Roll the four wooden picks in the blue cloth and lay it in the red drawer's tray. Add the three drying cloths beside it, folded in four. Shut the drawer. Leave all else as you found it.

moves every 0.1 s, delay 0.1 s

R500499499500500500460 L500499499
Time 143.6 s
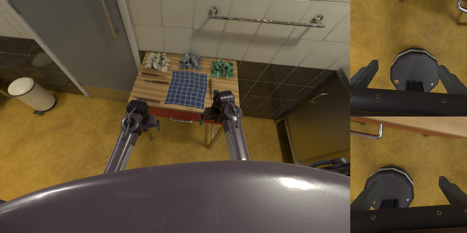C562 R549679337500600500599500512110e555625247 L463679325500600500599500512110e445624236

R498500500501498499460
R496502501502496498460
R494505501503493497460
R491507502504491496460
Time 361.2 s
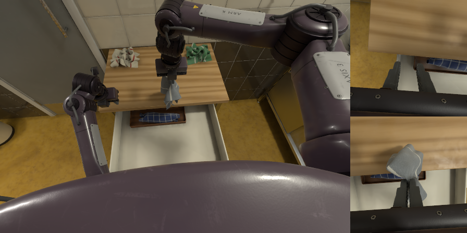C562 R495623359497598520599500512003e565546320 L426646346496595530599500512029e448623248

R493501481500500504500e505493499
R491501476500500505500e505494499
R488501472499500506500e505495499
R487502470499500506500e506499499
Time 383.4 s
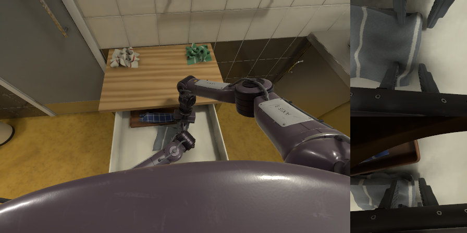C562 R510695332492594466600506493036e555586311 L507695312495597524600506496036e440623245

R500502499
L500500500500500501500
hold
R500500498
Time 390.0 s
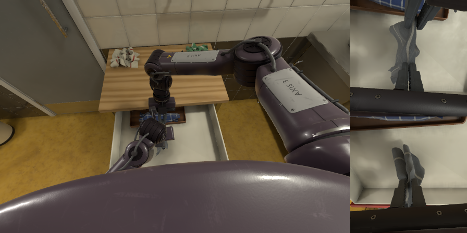C562 R482656326496594466599509512010e544560319 L484656307506597525599491512002e426622223

R486496498 L486495498500500499500
R491496498500500501497 L491497498
R495497498 L496499499
hold
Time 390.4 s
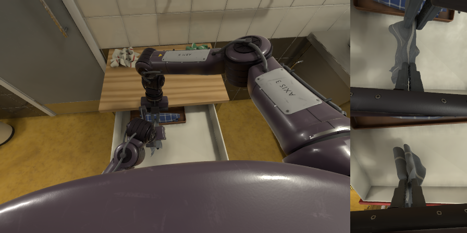C562 R476654325494594466599510512010e541560318 L478654307507596525599490512002e427621218

R501500499
L501499499
hold
hold
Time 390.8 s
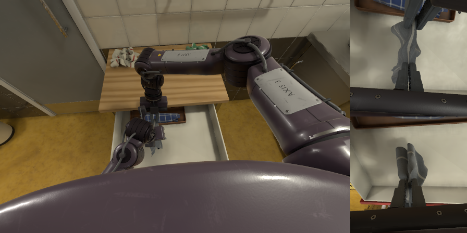C562 R476654325494594466599510512010e541560318 L478654307507597525599490512002e427621218

hold
R502500499 L502499499
hold
R502499498
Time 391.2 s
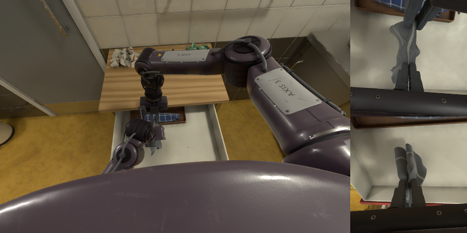C562 R476655325494594466599510512010e541560318 L478654307507597525599490512002e427621219

hold
R501499499
hold
hold
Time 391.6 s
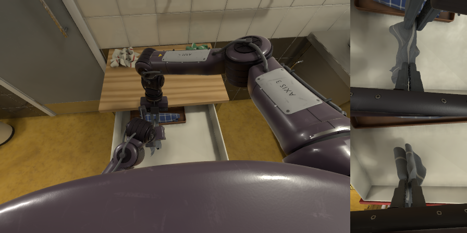C562 R476654325494594466599510512010e541560318 L478654307507597525599490512002e427621218

R498499499 L498500499
R494499499 L494500498
R488500498 L488499497
R483500497 L483499497
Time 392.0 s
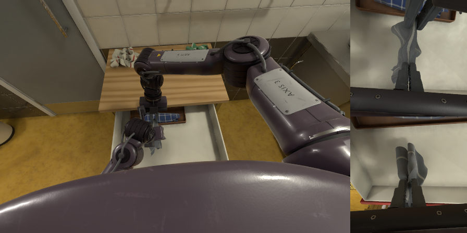C562 R474654325494594465599510512010e538561317 L476655306507597525599490512002e428621215

R480501498499500500500 L481502496
R479503498 L480504496
R489507499500500502500 L490508498500499501500
R506513500500501503500 L507514500500499503500
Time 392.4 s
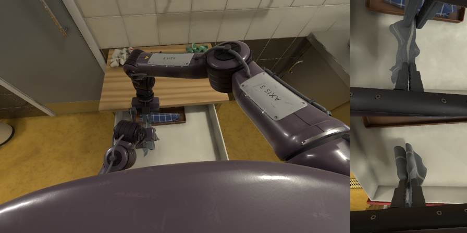C562 R466655325495593464599510512010e529562314 L468655305507596525599489511002e431620209

R517517502500501503497 L517517502500500504500
R520518503500500503497 L519517502500500503500
R519517501500500503500 L519517500500500502500
R518516500500500503500 L518517499500500502500
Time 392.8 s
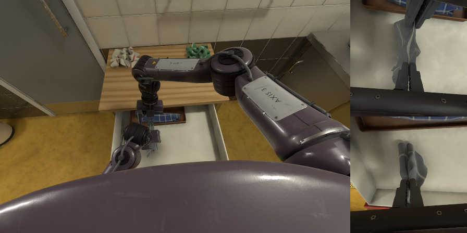C562 R472664325490593464598515511004e538567316 L474664306502597525599495512002e423620218

R518517500500500503500 L519517500499500502500
R520517501500500503500 L519516501499500503500
R521516502500500503500e517505501 L520515501500500503500
R520515502500500503504 L520515501500500502500
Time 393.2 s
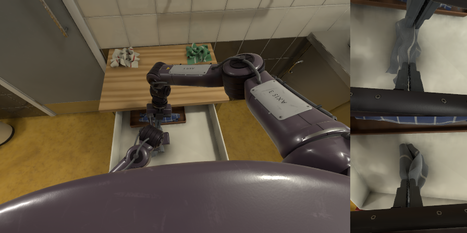C562 R480671326486592463597520511003e546571317 L482671307498597524599499512002e422621229

R520514501500500503500 L520514500500500502500
R521514501500500503500 L521514500500500502500
R521515502500500502500 L521514501500500503500
R520515502500500502500 L521514501499500503500
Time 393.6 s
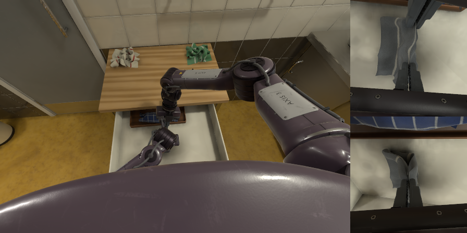C562 R489678327482591463596524511004e553574316 L491679308494597524599503513002e426622238

R520514501500500503500 L519514501499501502500
R520514501500500503500 L520514501500501502500
R519514501500500503500 L520514501500500503500
R519515501500500504500 L519515501500499503500
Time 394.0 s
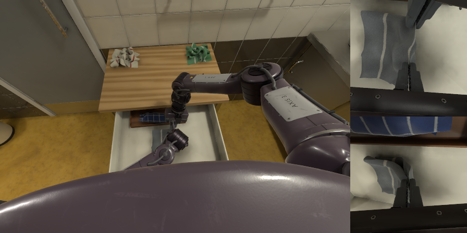C562 R497685328478590462595528511003e559577315 L500685309490597523599507512002e434623245

R519514502500500504500 L518514501500500503500
R517513501500500503500 L517512501500500503500
R513510500500500502500 L513509500499500502500
R510507500500500502500 L509507500499500502500
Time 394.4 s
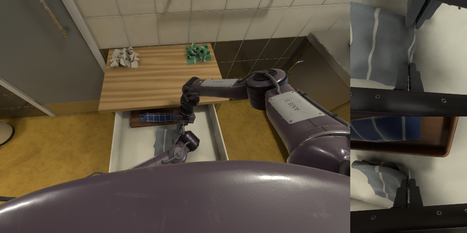C562 R505692329473589462594533511003e563581313 L507692310485596523598512512002e442622250

R505504500 L505504499
L502501499
R500499499 L500499499
hold
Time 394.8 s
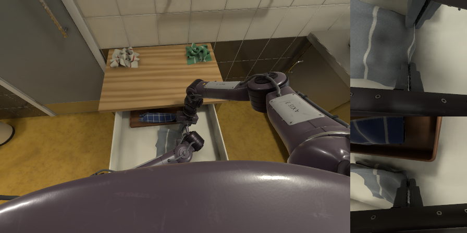C562 R507693329472588462593535511004e564581313 L510693310484596522598514512002e444622251

hold
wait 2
R498499500 L498500499
hold
hold
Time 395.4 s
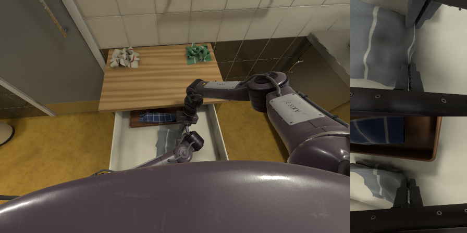C562 R507693329472588462593534511003e563581313 L509693310484596522598514512002e444622250

R500499499501500500522 L500499498500500500527
R500499499500500500500
hold
hold
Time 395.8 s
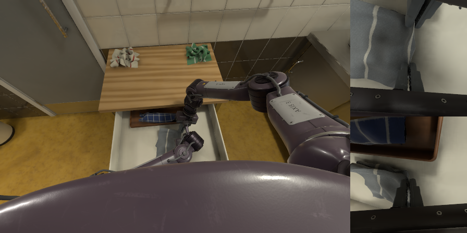C562 R507693330472588462593534511018e563581313 L509693310484596522598514512016e444622250

hold
hold
hold
hold
R500496500 L501492500
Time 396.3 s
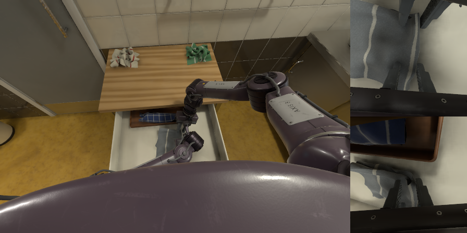C562 R507693329472588462593534511025e564581313 L509693310484596522598514512029e444622250

R502491501e503492503 L501484501501500499500
R504486502 L495479500501500498500
R504484502501500500500 L487477499501500497500
R499483503503501499500 L475481497501500495500
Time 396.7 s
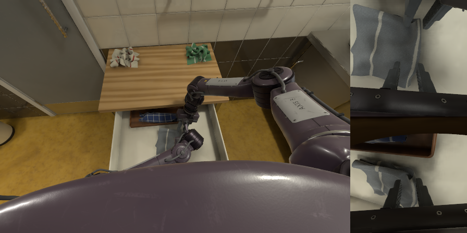C562 R508688331472588463593534511025e567577314 L507685310487596523599511512029e439622250

R493484501504501498500 L464488496502500493500
R487488500506501497500 L459491496503500492500
R483493499508502496500 L459491496502500491500
R481495499509503497500 L460490496502500491500
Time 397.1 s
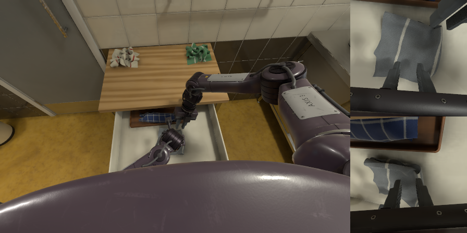C562 R504683331475593471595529512025e570574315 L491680309499597526599498512029e426622233

R481495498509502497500 L460491496503501492500
R482495498508502496500 L459495500503503495500
R482495499508502497500 L458499503504504497500
R483497498509502497500e488497503 L457502506504506498500
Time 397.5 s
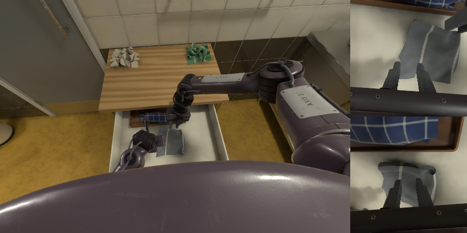C562 R495681331479596484597523512025e567574316 L473677309509595530599488507029e432620209

R485500498509502496500 L457504507504507499500e535496480
R485502498509501496500 L457504507504507499500e534499493
R487504498508501496500 L457504506504507499500
R487504498508501497500 L461504505503506499500
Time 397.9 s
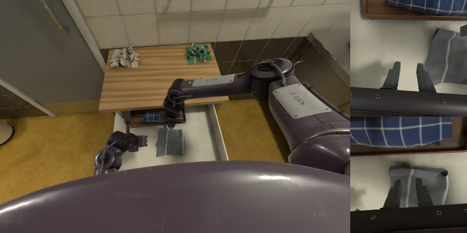C562 R489682331485599498598516512025e561574316 L453679312515593535599486495029e448619204

R487504497509501497500 L466503504503506499500
R487504497509501496500e483509497 L474502503503505499500
R488504498509501496500e484513495 L482501502502503500500
R489504498508501496500e486513494 L491500501
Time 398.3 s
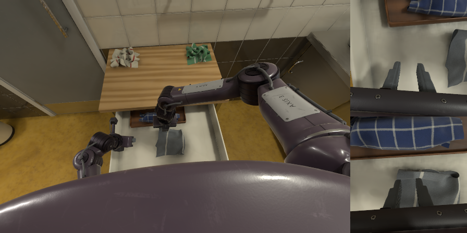C562 R483684330490599511599509512025e554578315 L442681313519591537598485487029e454621210

R491503498507501497500e486511495
R493502498506501498500e490508496 L500499499500500500500
R495501499504500498500e493508496
R497500499502500499500 L501499500
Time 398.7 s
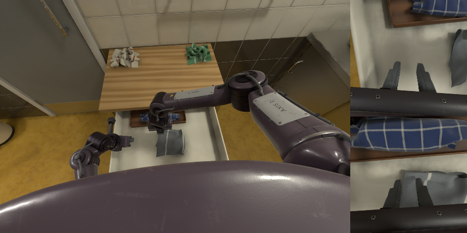C562 R479685329494598520599504512025e549582313 L441681313519591537598485487029e454621211

hold
hold
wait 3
R502500499 L501499500
hold
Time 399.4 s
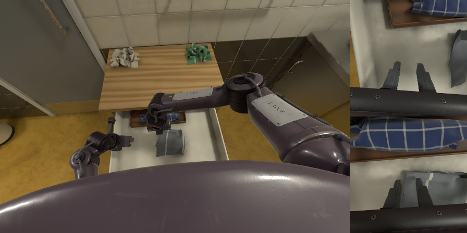C562 R479685330494598521599503512025e549582313 L441681313519591537598485487029e454621211

hold
hold
R501503501
R500507502
R499511503
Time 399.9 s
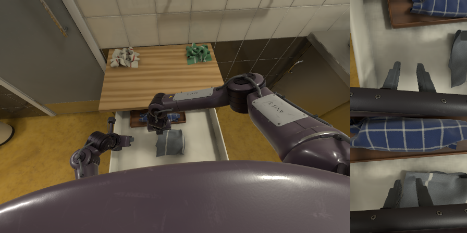C562 R479687330494598521599503512025e549583312 L441680314519591537598485487029e454621211

R499513504
R499514504
R499514504
R500512503
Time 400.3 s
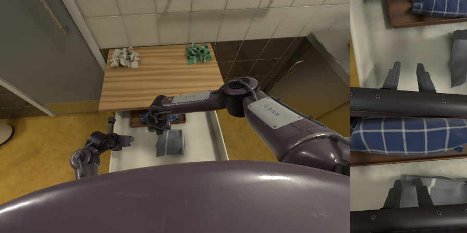C562 R479693332494598521599503512025e546586310 L441680314519591537598485487029e454621211

R500508502
R501504501
hold
hold
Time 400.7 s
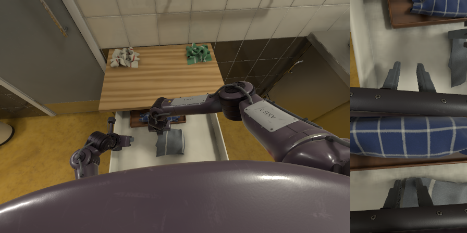C562 R478696333494598521599503512025e545587310 L441680314519591537598485487029e454621211

hold
hold
R501501500
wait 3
R500500499500500500494
hold
hold
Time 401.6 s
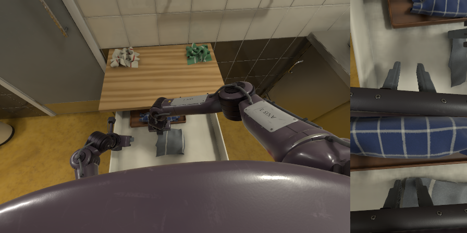C562 R478696333495598520599503512026e545587310 L441681314519591537598485487029e454621211

R501501499500500501500
hold
R501500499500500500494
hold
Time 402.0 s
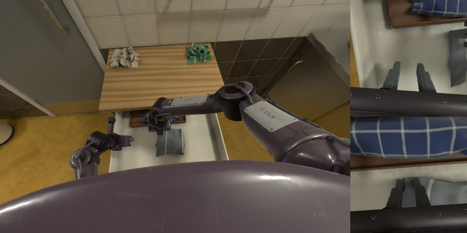C562 R479696333494598520599503512014e545587310 L441680314519591537598485487029e454621211

R499501500500500501495
hold
R501501499500500500497
hold
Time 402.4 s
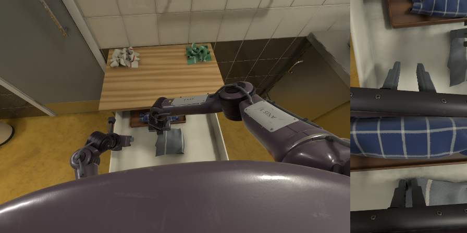C562 R478696333494598520599504512006e545587310 L441680314519591537598485487029e454621211

R500501499500500500497
hold
hold
hold
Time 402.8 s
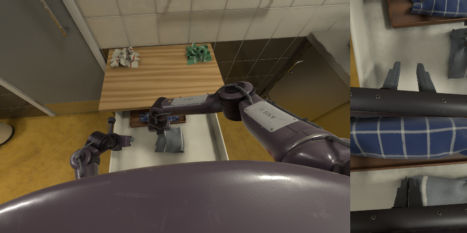C562 R478696333494598521599503512002e545587310 L441680314519591537598485487029e454621211

hold
R500502499
hold
R501501499
hold
R500501499
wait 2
R502495499
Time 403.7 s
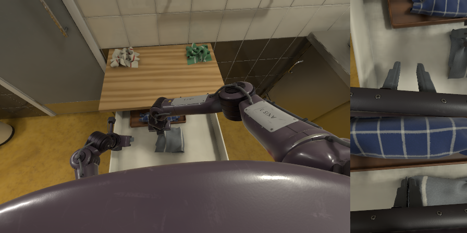C562 R478696333494598521599503512002e545587310 L441680314519591537598485487029e454621211

R504490499500500501500
R506484500
R507478499500500502500
R508473500501499502500
